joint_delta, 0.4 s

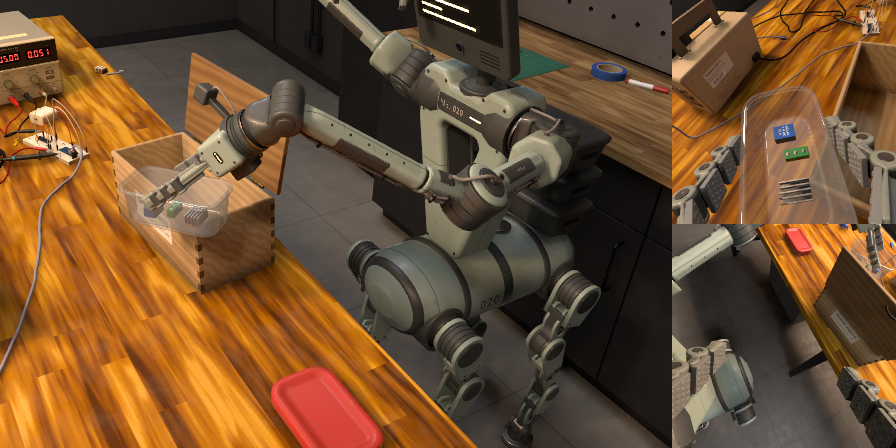R joints 138 52 -60 110 -48 97 29, 307 -103 371, 40 50 -77, 81 -58 4, 116. L joints 96 24 -56 49 -89 75 -25, 807 113 212, 50 -58 -64, -76 -65 0, 89. Torso joints 295. Camera 1111 1020 752, -47 -70 -54, -85 53 5

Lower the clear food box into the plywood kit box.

R500501500500500500500500 L509446532413580585327490
